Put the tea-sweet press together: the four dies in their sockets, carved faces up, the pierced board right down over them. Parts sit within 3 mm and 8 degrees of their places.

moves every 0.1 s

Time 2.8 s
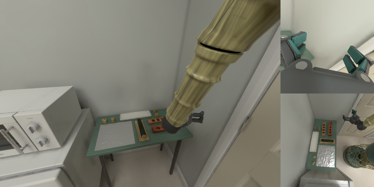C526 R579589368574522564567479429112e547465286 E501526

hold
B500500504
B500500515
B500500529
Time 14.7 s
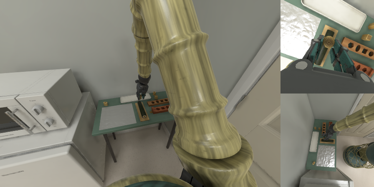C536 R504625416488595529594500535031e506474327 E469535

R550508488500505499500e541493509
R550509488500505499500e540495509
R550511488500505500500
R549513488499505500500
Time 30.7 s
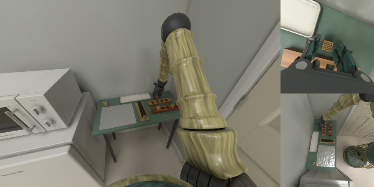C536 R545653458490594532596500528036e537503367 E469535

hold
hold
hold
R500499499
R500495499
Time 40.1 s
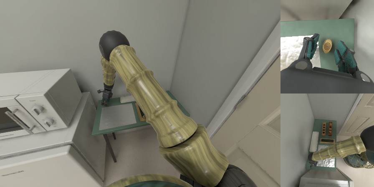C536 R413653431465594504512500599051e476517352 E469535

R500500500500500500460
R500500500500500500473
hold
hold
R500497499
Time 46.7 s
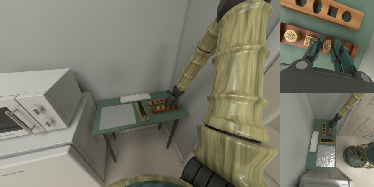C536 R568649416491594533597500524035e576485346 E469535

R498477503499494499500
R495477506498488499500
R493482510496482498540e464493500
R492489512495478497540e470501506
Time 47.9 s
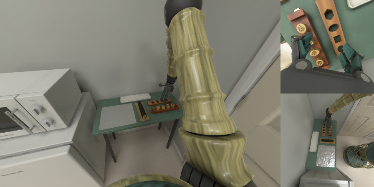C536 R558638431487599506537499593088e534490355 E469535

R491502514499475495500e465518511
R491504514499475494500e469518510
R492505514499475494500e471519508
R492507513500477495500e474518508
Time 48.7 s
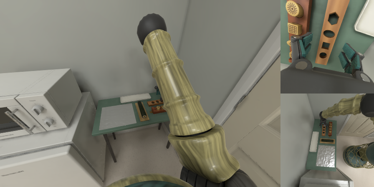C536 R552644441499600500476500597088e512505362 E469535

Re500501500
hold
hold
R500504499
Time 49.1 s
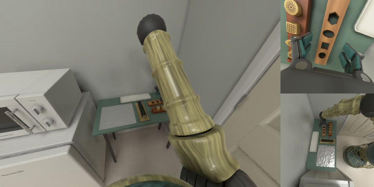C536 R552644441500600500475500597088e512505362 E469535

R500509499
R500516499
R500521500
R500523499
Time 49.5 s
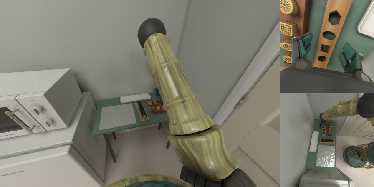C536 R552650441500600500475500597088e513508365 E469535

R500522499500500499500
R500516500
R499511500
hold
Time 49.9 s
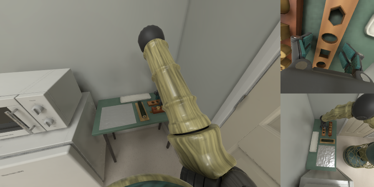C536 R552658441500600500475501597088e513513368 E469535

R500501499
hold
hold
R500499500501500500460
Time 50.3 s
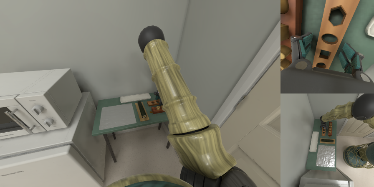C536 R552659441500600500475500597088e513513368 E469535

hold
hold
hold
hold
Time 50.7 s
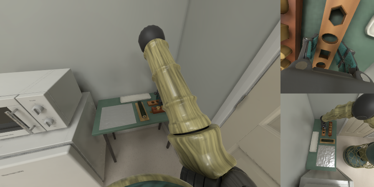C536 R552658441500600500475500597058e513513368 E469535

hold
R500499499
R500495499
R500488500
R499478500
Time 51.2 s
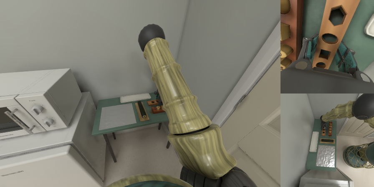C536 R552656441500600500475500597058e513511367 E469535

R499471499
R500469499499504500500
R501470499499509500500
R500477498500515500500
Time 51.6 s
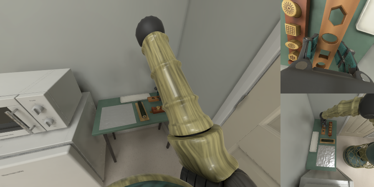C536 R552644441500600500482500598058e510505362 E469535

R501484497500521500500e488497493
R501490497500525500500e487502496
R502494498500526500500e485505498
R501497497500526500500e484508500
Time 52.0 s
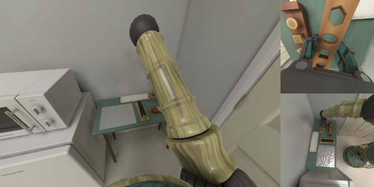C536 R553639440500600500517500598058e504506360 E469535

R501498497500526500500
R501498497500526500500
R502498497500526499500
R502499497500526499500
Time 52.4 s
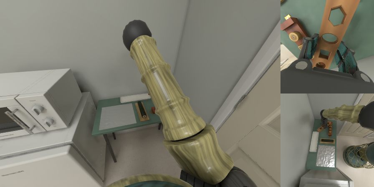C536 R553639439500600500555500584058e497510360 E469535

R502499497500527500500
R502498496500527500500
R502499496500526500500
R501498497500526500500
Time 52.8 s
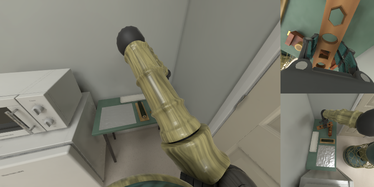C536 R555638437500600501584500555058e491514360 E469535

R501499497500526500500
R502499497500526500500
R502499497500526500500
R501499497500526499500e491509500
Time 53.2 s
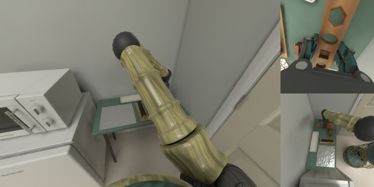C536 R555638436499600501599500517058e486519360 E469535

R501500497500526499500
R501500497500527500500
R502500497500527500500
R502501497500526500500
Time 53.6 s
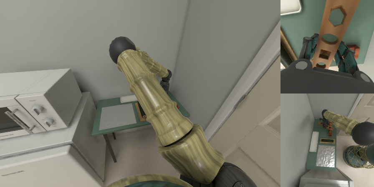C536 R556639435500600501597500476058e482523360 E469535

R502500497500526500500
R501500497500526500500
R501501496500526500500
R502501497500527500500
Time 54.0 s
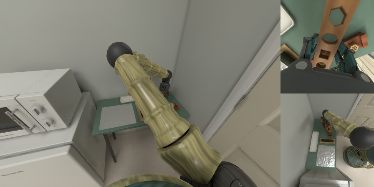C536 R557639434500600501580500440058e478527360 E469535

R502501497499527500500
R501501497499526500500
R501501497500526499500
R502501497500525499500
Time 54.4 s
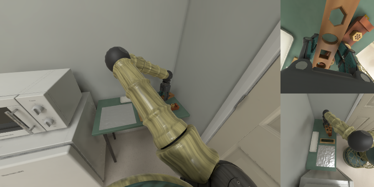C536 R557640433500600500550500413058e475532360 E469535

R502501497500523500500
R501500498500518500500
R500500498500511500500
R500499498500505500500
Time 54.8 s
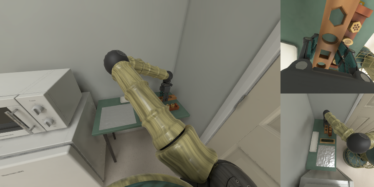C536 R558641432500600500524500403058e474535360 E469535

R500499499
hold
hold
R501500492
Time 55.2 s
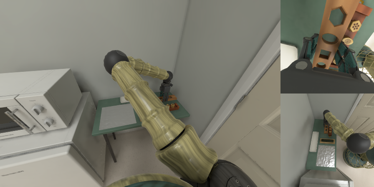C536 R558641431500600500523500403058e474535360 E469535

R503501483500501500500
R505502474
R506503469
R505504472
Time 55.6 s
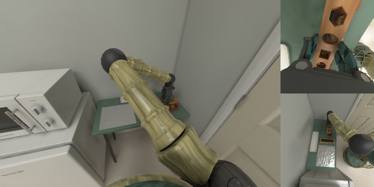C536 R560643420500600500522500403058e472533358 E469535

R504505479
R503507487
R501509494
R500510497
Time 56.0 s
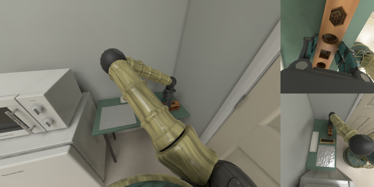C536 R561646415500600500522500403058e471533357 E469535

R500510499
R500508500
R500505500
R500502500
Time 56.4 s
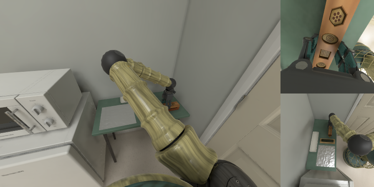C536 R561649415500600500522500403058e472535359 E469535

hold
hold
R500502500500500500520
hold
hold
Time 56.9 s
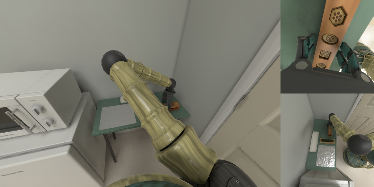C536 R561650415500600500522500403078e472535359 E469535

hold
R499496499
R499490499
R500481500501500500500
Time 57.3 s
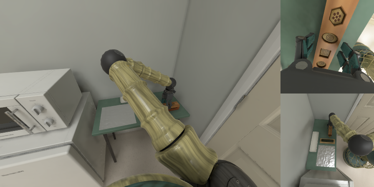C536 R561647415500600500522500403078e471534358 E469535

R500471500503500500500
R500464500506500499500
R500462500510500499500
R499464501513500499522
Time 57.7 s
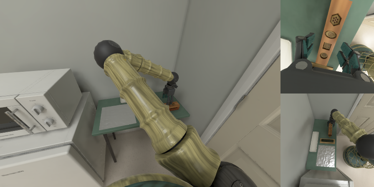C536 R561632416501599512522511403078e469525351 E469535

R500469501515500498500
R500476501514500498500
R500484500510500499500
R500491500506500499500
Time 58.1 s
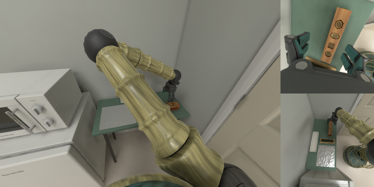C536 R561623416503595530523528407100e467516343 E469535

hold
R500499500
hold
R500500500
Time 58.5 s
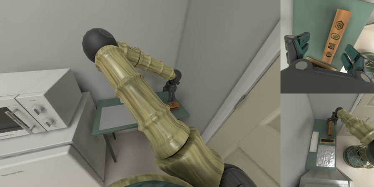C536 R561622416504595531523529407100e466515342 E469535

hold
hold
R499500500
hold
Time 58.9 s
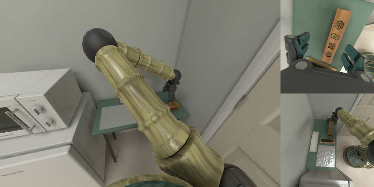C536 R561622416504595531523529407100e466515342 E469535

hold
R500500500
hold
hold
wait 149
done
